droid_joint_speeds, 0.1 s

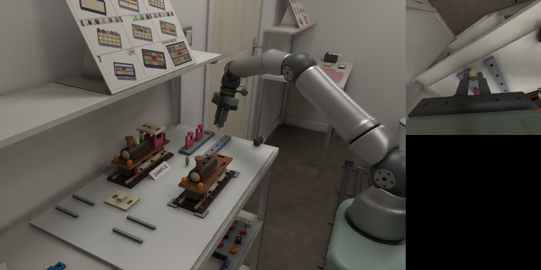R joints 25 55 -13 56 27 73 75, 652 -299 68, 12 23 -97, -90 44 0, 21. Torso joints 454. Base. Camera 165 837 591, 40 -81 -43, -89 -46 4

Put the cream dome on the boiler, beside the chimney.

[-0.25, -0.50, 0.07, 0.70, -0.10, -0.13, -0.24, 0.86, 0.000, 0.000, 0.000, 0.00]
